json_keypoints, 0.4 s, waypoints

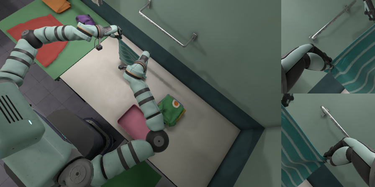R 653 -64 328, 44 9 -89, 87 18 45, 0, tips 9 39 103, 17 35 103, 3 43 107. L 654 126 329, 41 -23 -88, -87 19 -45, 0, tips 10 -38 105, 19 -42 106, 4 -43 106. Base. Camera 266 -272 1037, 29 13 -95, 65 -75 10
{"right": {"points": [599.5, -74.7, 435.1, 643.9, -65.5, 323.5, 661.4, -61.9, 332.5], "thumb": [8.7, 38.5, 103.4], "index": [17.4, 35.4, 102.9], "middle": [3.4, 43.0, 106.6]}, "left": {"points": [604.1, 152.9, 434.6, 644.8, 127.4, 324.1, 662.3, 123.7, 333.2], "thumb": [10.4, -37.8, 104.5], "index": [18.7, -42.0, 105.5], "middle": [3.6, -42.7, 105.6]}, "base": [0.0, 0.0, 0.000]}

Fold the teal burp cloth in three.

{"right": {"points": [556.0, -74.3, 415.9, 596.8, -66.3, 302.9, 614.5, -62.6, 311.3], "thumb": [17.8, 71.4, 82.6], "index": [14.0, 15.7, 89.6], "middle": [4.3, 28.2, 97.2]}, "left": {"points": [561.7, 152.8, 415.5, 598.1, 127.9, 303.5, 615.8, 124.0, 311.9], "thumb": [18.0, -73.8, 81.7], "index": [14.4, -17.1, 91.2], "middle": [4.2, -28.9, 97.9]}}
